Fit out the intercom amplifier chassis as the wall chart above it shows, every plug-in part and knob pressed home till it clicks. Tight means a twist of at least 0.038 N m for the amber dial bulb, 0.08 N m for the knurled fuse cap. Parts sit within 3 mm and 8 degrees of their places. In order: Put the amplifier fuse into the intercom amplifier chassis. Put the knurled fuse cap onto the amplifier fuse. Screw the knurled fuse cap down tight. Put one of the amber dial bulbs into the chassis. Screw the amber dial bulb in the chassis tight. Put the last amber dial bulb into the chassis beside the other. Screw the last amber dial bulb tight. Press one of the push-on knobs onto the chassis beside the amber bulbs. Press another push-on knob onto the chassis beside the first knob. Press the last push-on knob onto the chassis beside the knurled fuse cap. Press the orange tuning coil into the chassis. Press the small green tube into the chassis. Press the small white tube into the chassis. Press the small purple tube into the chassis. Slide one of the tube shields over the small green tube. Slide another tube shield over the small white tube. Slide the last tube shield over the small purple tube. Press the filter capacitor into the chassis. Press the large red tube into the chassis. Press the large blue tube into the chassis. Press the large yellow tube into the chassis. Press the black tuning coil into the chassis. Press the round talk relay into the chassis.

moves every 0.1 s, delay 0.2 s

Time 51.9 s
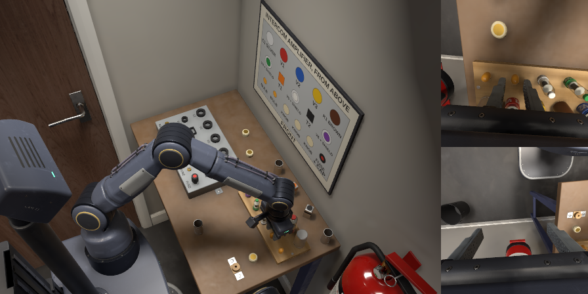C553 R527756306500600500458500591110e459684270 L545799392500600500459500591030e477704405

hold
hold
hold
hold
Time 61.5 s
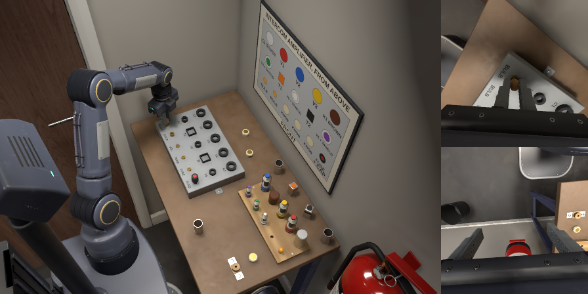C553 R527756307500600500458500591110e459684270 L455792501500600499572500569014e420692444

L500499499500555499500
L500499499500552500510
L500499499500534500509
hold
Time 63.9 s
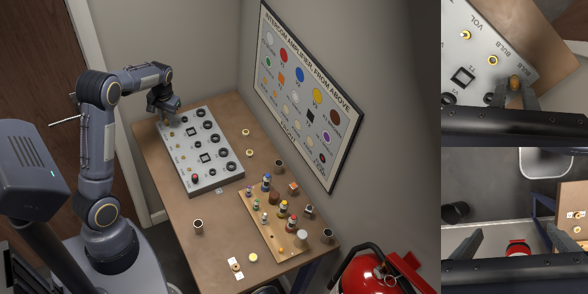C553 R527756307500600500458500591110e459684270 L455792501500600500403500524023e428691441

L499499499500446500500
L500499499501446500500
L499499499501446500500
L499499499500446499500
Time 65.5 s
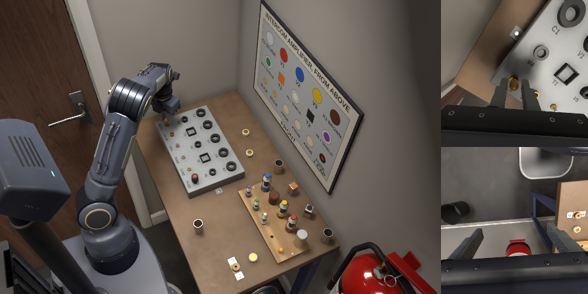C553 R527756307500600500458500591110e459684270 L455792501500600499585500448023e447693434

hold
hold
hold
L499499499500501500492
L500499499500501500493
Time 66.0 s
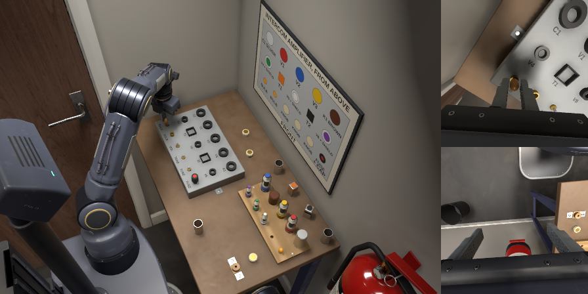C553 R527756307500600500458500591110e459684270 L455792501500600499585500448015e447693434

hold
hold
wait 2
L500499499500521499500
L499499499500543499500
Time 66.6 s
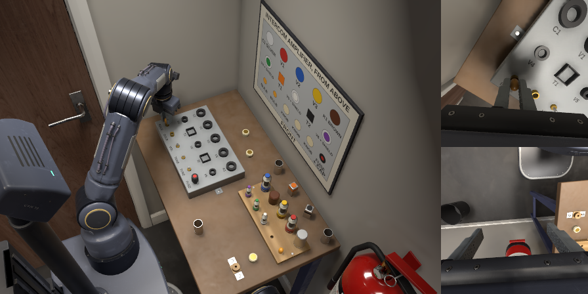C553 R527756307500600500458500591110e459684270 L455792501500600499585500447014e448693434

L499499499500554500500
L499499499500553500500
L499499500500553500500
L500499500500553499500
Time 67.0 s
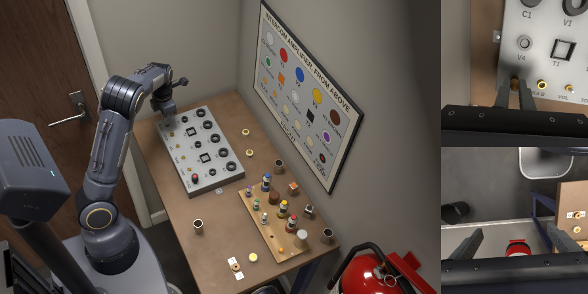C553 R527756307500600500458500591110e459684270 L455792501499600500532500405014e441692436

L499499500500554499500
L499499500500554500500
L499499500501554500500
L499499500500555499500
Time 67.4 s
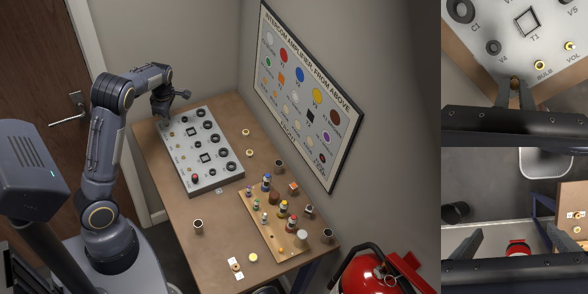C553 R527756306500600500458500591110e459684270 L455792501499600500457499410014e435691438

L500499500500555499500
L500499500500554500500
L500499500501554500500
L500499500500554500500
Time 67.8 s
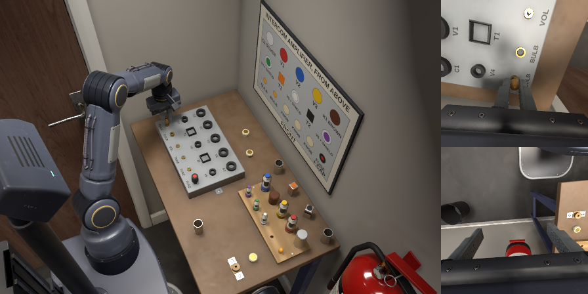C553 R527756306500600500458500591110e459684270 L455792501499600500406499467014e431691440

L500499500500554499500
L500499500500554499500
L500499500501554500500
L500499500500553500500
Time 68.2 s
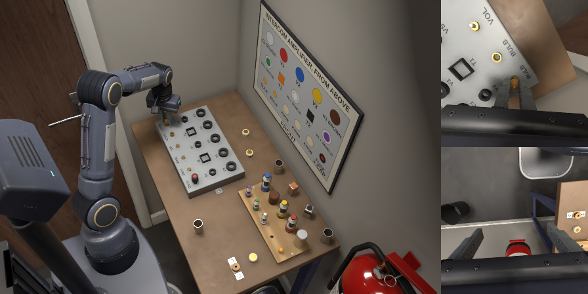C553 R527756307500600500458500591110e459684270 L455792501500600500410500544014e427691441

L500499500500553500500
L500499500500555499500
L500499500500554499500
L500499500500555500500
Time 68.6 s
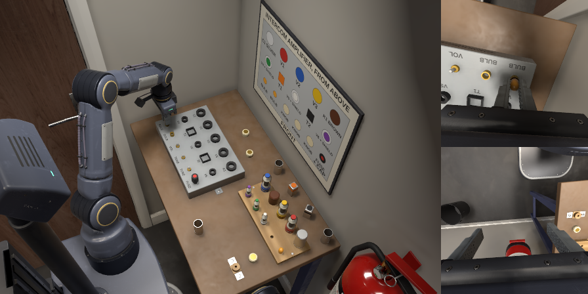C553 R527756307500600500458500591110e459684270 L455792501500600500466500594014e424692443

L500499500501554500500
L500499500501550500510
L500499500500533500509
hold
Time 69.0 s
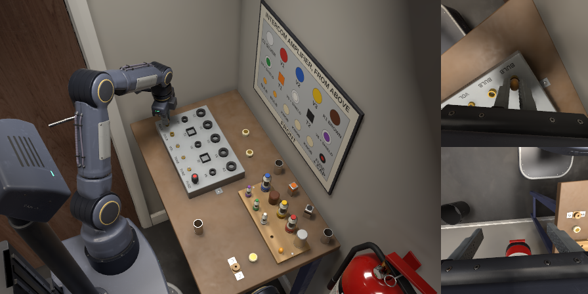C553 R527756307500600500458500591110e459684270 L455792501500600500541500591014e421692444

L500499499
L499499498500496500500
L499499498500478500500
L499499499500459499500
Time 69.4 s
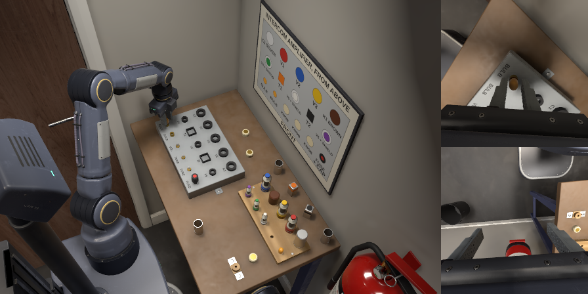C553 R527756307500600500458500591110e459684270 L455792501500600500549500587023e421692444

L500500499500448499500
L499500500500446500500
L499499499500445500500
L499499499500447500500
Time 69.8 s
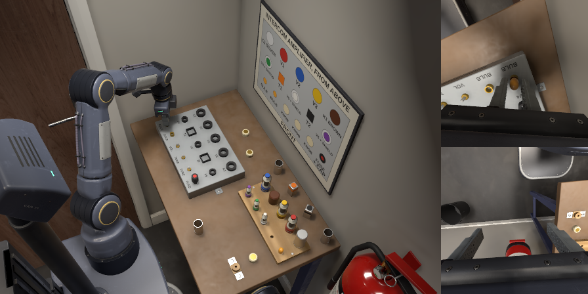C553 R527756307500600500458500591110e459684270 L455792501500600500484500599023e423692443

L499499499500446500500
L499499500500447500500
L500499499500446500500
L499499499500447500500
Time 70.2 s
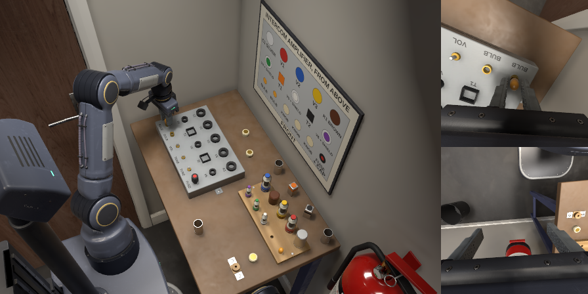C553 R527756307500600500458500591110e459684270 L455792501500600500419500559023e426691442

L499499499500447500500
L499499499500446500500
L500500499500446499500
L499499499500445499500
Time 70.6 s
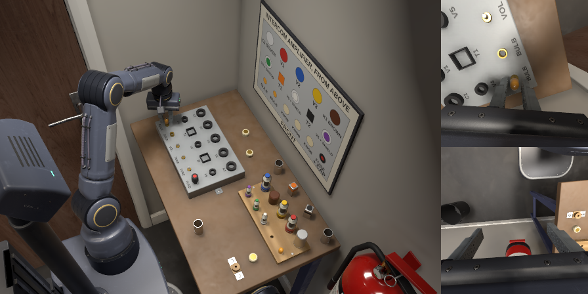C553 R527756307500600500458500591110e459684270 L455792501499600500401500486023e429691440

L499499499500446500500
L499499499500447500500
L499500500500446500500
L499499500500446500500
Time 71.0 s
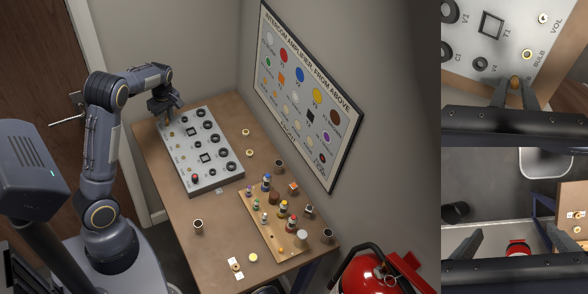C553 R527756307500600500458500591110e459684270 L455792501500600500440500420023e434691439

L499499499500445500500
L499499499500446500500
L499500499500446500500
L500499500500447500500
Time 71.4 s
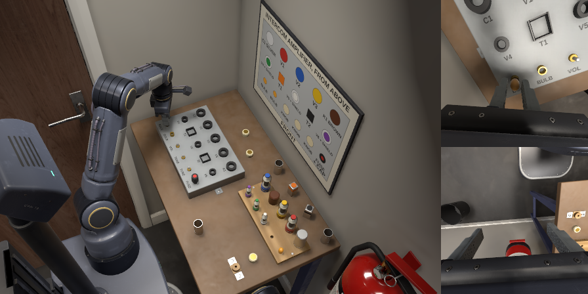C553 R527756307500600500458500591110e459684270 L455792501500600500515500401023e439691437

L500499499500446500500
L499499499501450500500
L499500499500468500500
L499500500500488500500
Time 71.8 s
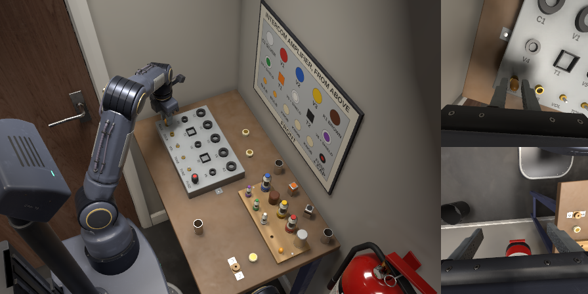C553 R527756307500600500458500591110e459684270 L455792501500600500579500438023e445693435

L499499500
L499499499500500500492
hold
hold
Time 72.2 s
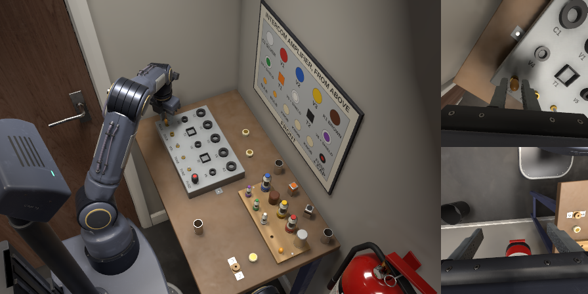C553 R527756307500600500458500591110e459684270 L455792501500600500585500448023e447693435

L500499499500501500493
hold
L500499499500500500494
hold
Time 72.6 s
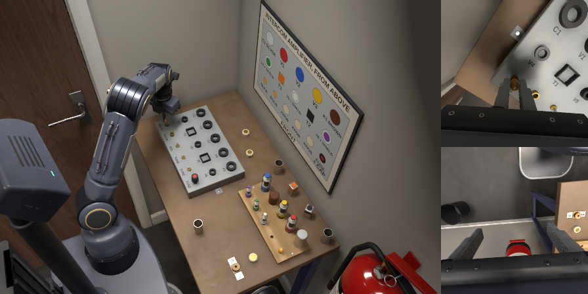C553 R527756307500600500458500591110e459684270 L455792501500600500585500447014e447693435

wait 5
L499499499500522499500
L499499499500544499500
L499499499500553500500
L500499499500553500500
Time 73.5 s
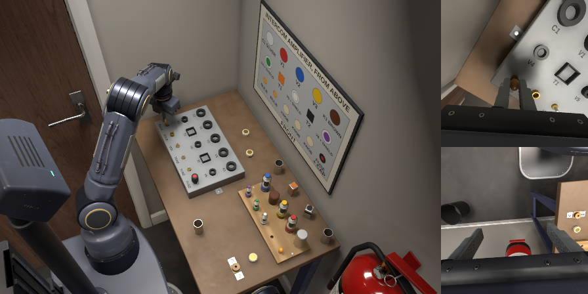C553 R527756307500600500458500591110e459684270 L455792501500600500572500431014e444692435

L500499500500554500500
L500499500500554499500
L499499500500554499500
L499499500500553500500
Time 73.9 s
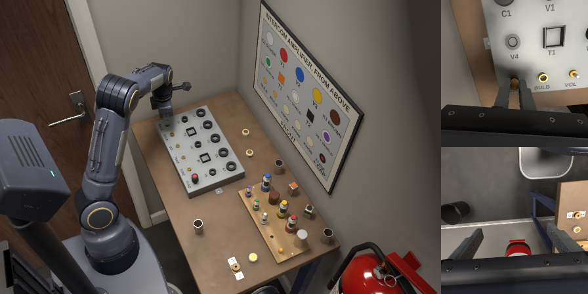C553 R527756306500600500458500591110e459684270 L455792501499600500503500400014e437691438

L499499500500553500500
L500499500500554499500
L500499500500554499500
L500499500501554500500
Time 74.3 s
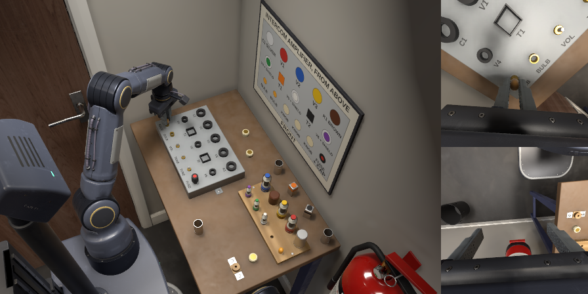C553 R527756306500600500458500591110e459684270 L455792501500600500432499427014e432691439

L500499500501553500500
L500499500500553500500
L500499500500553500500
L500499500500553499500
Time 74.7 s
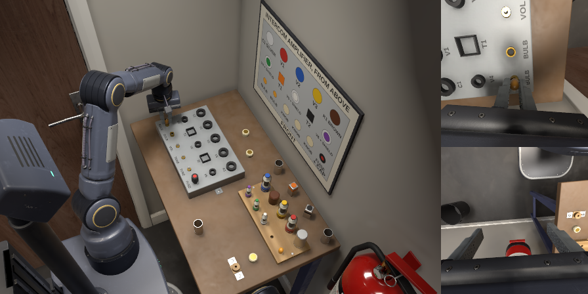C553 R527756307500600500458500591110e459684270 L455792501499600500400499496014e428691441

L500499500500554499500
L500499500500553500500
L500499500501555500500
L500499500500554499500
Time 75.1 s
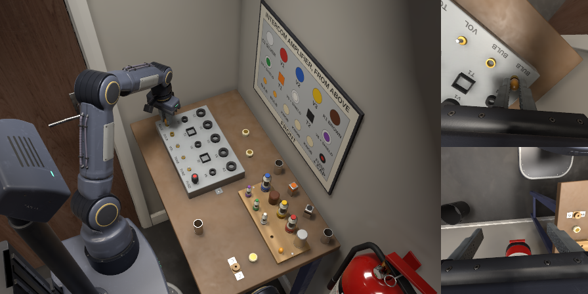C553 R527756307500600500458500591110e459684270 L455792501500600500426500567014e425692442

L500499500500554500500
L500499500500553500500
L500499500501554499500
L500499500500550499510
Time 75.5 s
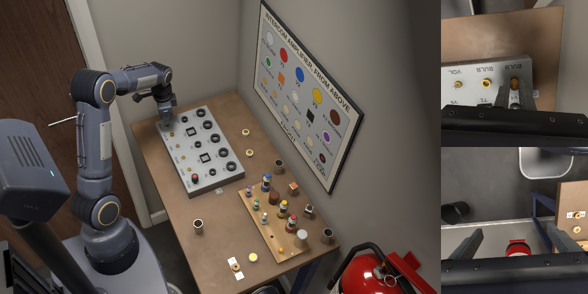C553 R527756307500600500458500591110e459684270 L455792501499600500496500600014e422692443

L500499500500533500509
L500499500500513500500
hold
hold
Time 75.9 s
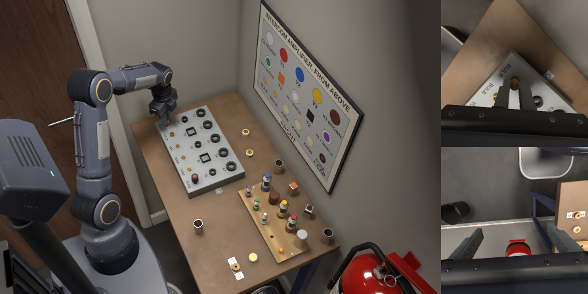C553 R527756307500600500458500591110e459684270 L455792501500600499551501586014e421693444

hold
L499500499500496500500
L499500498500478500500
L499499499500458500500
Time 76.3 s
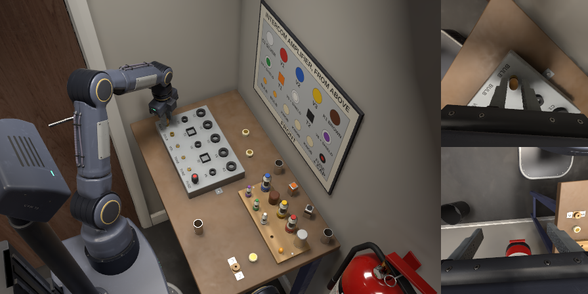C553 R527756307500600500458500591110e459684270 L455792501500600500551500586023e421693444

L499499499500448500500
L499499499500446500500
L500499499500445500500
L499499499500446500500
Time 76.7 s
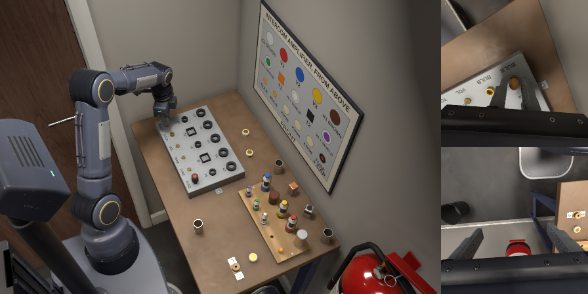C553 R527756307500600500458500591110e459684270 L455792501500600500495500600023e423692443

L499499499500447500500
L499499499500446500500
L500499500500446500500
L499499500500447500500
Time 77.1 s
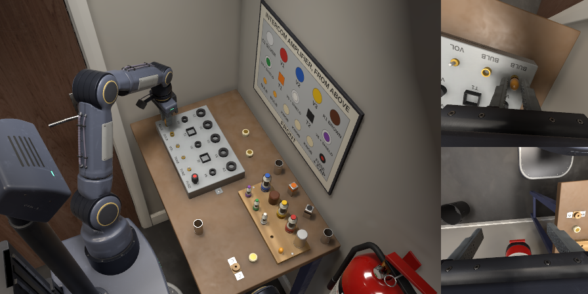C553 R527756307500600500458500591110e459684270 L455792501500600500425500567023e426691442

L499499499500447500500
L499500499500446500500
L499500499500447500500
L499499499500446500500
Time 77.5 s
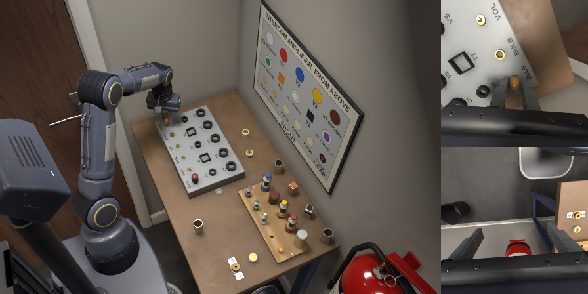C553 R527756307500600500458500591110e459684270 L455792501500600500400500495023e429691441

L499499499500447500500
L499499499500447500500
L499499499500446500500
L500499499501447500500
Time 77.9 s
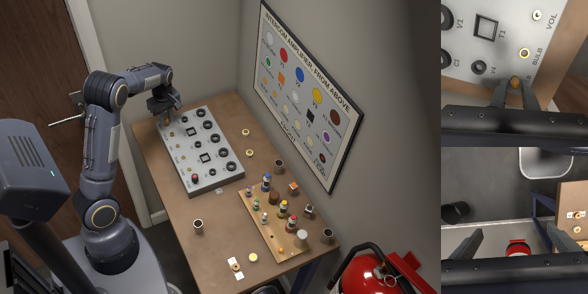C553 R527756307500600500458500591110e459684270 L455792501499600500433499426023e434691439

L500499499501446500500
L499500499500445500500
L499500500500446499500e518503495
L499499500500447500500
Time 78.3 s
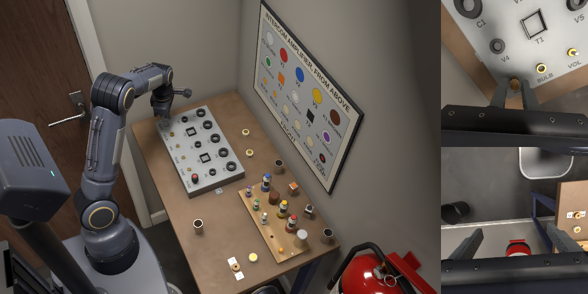C553 R527756307500600500458500591110e459684270 L455792501499600500505500400023e439692437

L499499499500447500500
L499499499500449500500
L499499499500468500500
L500499500500488500500
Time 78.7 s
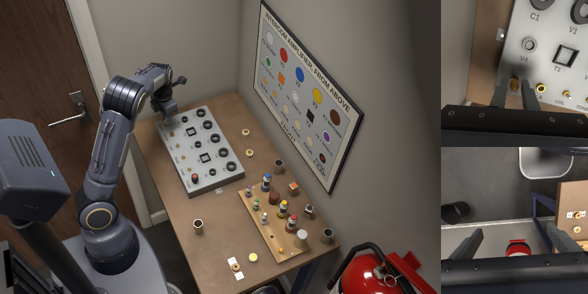C553 R527756307500600500458500591110e459684270 L455792501500600500573500432023e446693435

hold
L499500499500500500492
hold
hold
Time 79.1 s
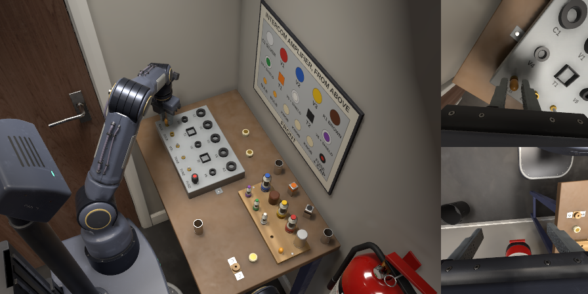C553 R527756307500600500458500591110e459684270 L455792501500600499585500448023e447693435

hold
L500499499500500500493
hold
hold
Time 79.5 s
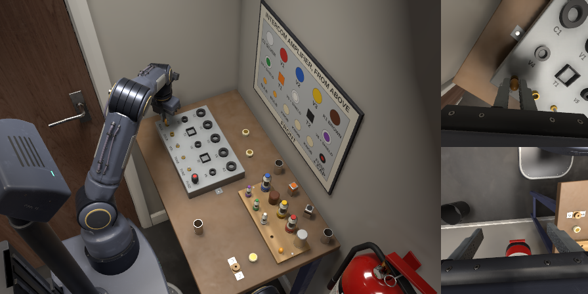C553 R527756307500600500458500591110e459684270 L455792501500600499585500447015e448693435

hold
L499499499500523500500
L499499499500545500500
L499499499500555499500
L499499500500556499500
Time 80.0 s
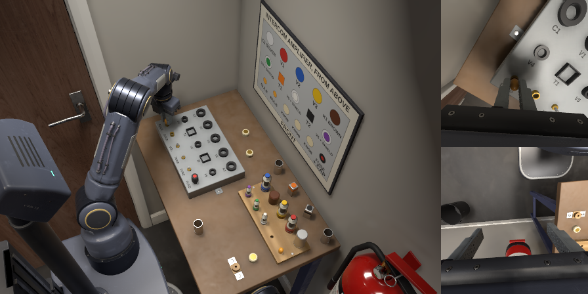C553 R527756307500600500458500591110e459684270 L455792501499600500572500430014e445693435

L499499500500555500500
L500499500501556500500
L500499500501556500500
L500499500500556499500
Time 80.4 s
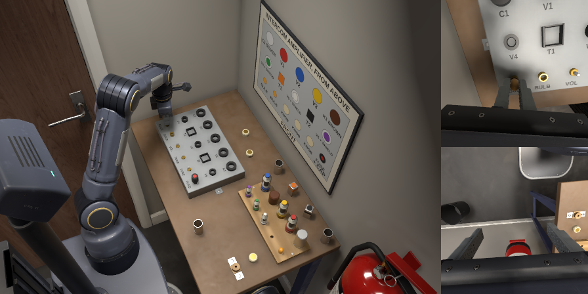C553 R527756306500600500458500591110e459684270 L455792501499600499500499400014e438691438

L499499500500557499500
L499499500500556500500
L500499500501555500500
L500499500500556499500
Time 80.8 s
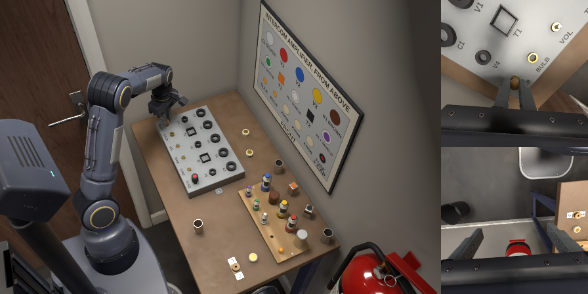C553 R527756306500600500458500591110e459684270 L455793501500600500427500432014e432691439

L500499500500557499500
L500499500500557500500
L500499500501556500500
L500499500500555499500
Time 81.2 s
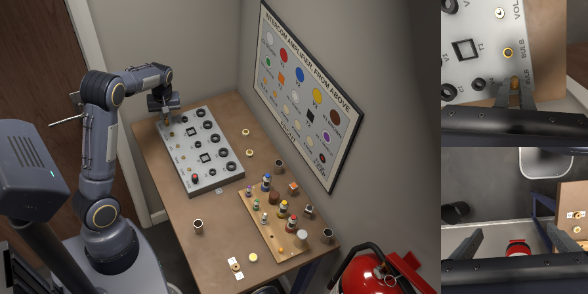C553 R527756307500600500458500591110e459684270 L455793501500600500400500507014e428691441

L500499500500555499500
L500499500500556500500
L500499500500556500500
L500499500500553499500
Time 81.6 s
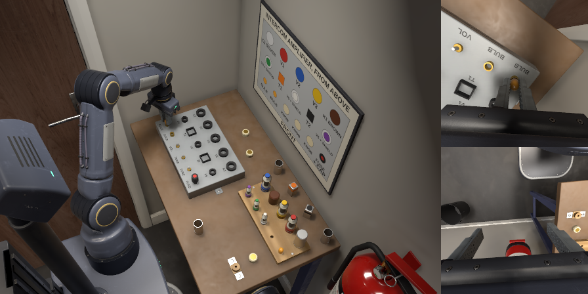C553 R527756307500600500458500591110e459684270 L455793501500600500436500577014e425692442

L500499500500545499500
L500499500500536500500
L500499500500530500500
L500499500500529499500
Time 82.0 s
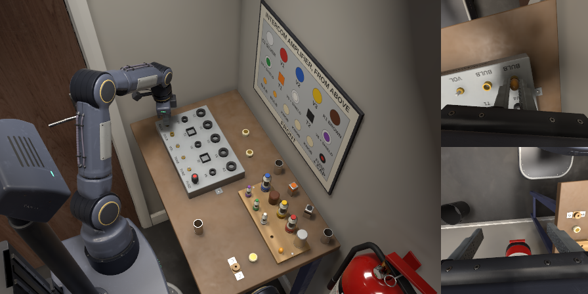C553 R527756307500600500458500591110e459684270 L455793501500600500501500600014e422692444

L500499500500529499500
L499499500501527500500
L499499500501518500500
hold
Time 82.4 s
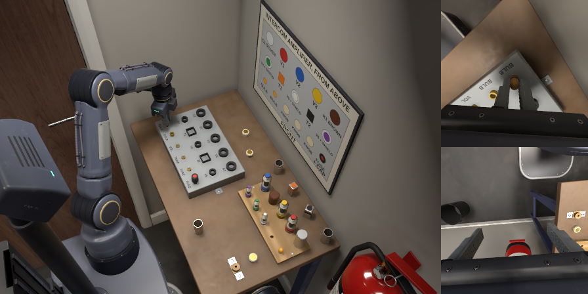C553 R527756306500600500458500591110e459684270 L455793501500600499541501591015e421693444

hold
hold
L499499500500500500513
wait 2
L499499500501500500500
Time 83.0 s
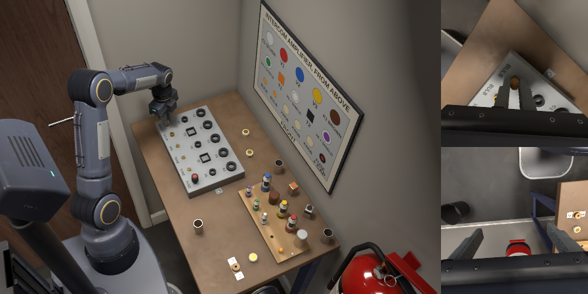C553 R527756307500600500458500591110e459684270 L455793501500600499551501586014e421693444

hold
hold
L499496499
L499491499
